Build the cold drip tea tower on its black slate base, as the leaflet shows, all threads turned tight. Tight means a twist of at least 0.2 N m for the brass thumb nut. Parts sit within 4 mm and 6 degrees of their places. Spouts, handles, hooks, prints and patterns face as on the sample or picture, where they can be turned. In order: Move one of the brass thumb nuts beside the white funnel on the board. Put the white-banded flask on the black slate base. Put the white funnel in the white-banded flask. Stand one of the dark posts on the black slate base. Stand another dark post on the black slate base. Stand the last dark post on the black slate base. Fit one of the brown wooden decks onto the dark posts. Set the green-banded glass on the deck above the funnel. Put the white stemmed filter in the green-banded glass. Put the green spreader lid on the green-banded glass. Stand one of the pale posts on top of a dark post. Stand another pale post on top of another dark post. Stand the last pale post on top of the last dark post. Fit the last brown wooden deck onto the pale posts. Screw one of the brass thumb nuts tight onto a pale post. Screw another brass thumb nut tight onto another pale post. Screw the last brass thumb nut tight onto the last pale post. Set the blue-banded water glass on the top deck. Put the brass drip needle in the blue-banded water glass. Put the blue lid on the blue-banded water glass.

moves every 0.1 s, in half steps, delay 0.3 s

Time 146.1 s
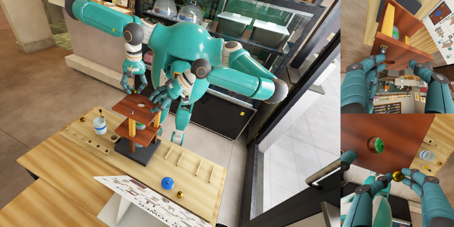C542 R476603397501600499400501508018t500482645i512517646m488517647e413542439 L499604375436577495507499400051t500534645i512467647m488467647e610569375

Rt500504499i500497499m500497499 Li500497501
Rt500502500i500499500m500499500
R500500500500498500500t500499500i500501500m500501500
R500500500500492500500t500498500i500502500m500502500e502494501
R500500500500482500500t500497500i500504500m500504500
R500500500500448500500t500497500m500504500
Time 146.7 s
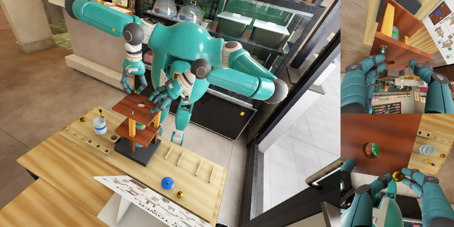C542 R476603397501600499402501518018t500482645i512517647m488517647e413542439 L499604375436577495507499400051t500534645i512466646m488467647e610569375

R500502500500412500500
R500502500500398500500t500498500
R497500501500394500500
R497500501500394500500e498508499
R499500502500394500500
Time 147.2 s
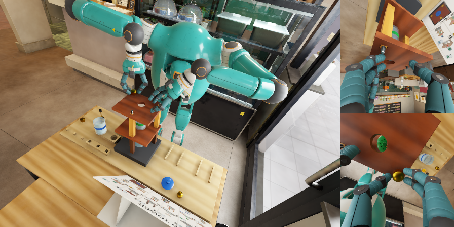C542 R476603397501600499402501479026t500478646i512521647m488521647e412543439 L499604375436577495507499400051t500534645i512466646m488467647e610569375

R499500502500394500500
R498502499500394500500
R498502499500394500500e499510497
R498500499499394502500
R498498499499394502500 Li500498501
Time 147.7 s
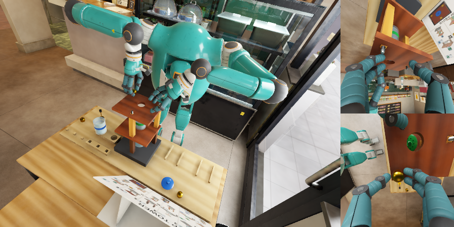C542 R476603398501600499465500406027t500477646i512522647m488522647e412546438 L499604375436577495507499400051t500534645i512466646m488467647e610569375

R498500499500394500500
R498500499500394500500
R500502500500394500500e502508496
R501502498500394500500
R499500497500392500500
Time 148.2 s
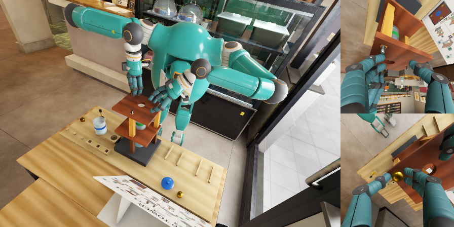C542 R475603397501600499561499421027t500477646i512522647m488522647e411550437 L499604375436577495507499400051t500534645i512466646m488467647e610569375

R498500499500394500500 Li500498501
R499500497500394500500
R501500498500394500500e502506496
R501500498500394500500
R501500498500394500500
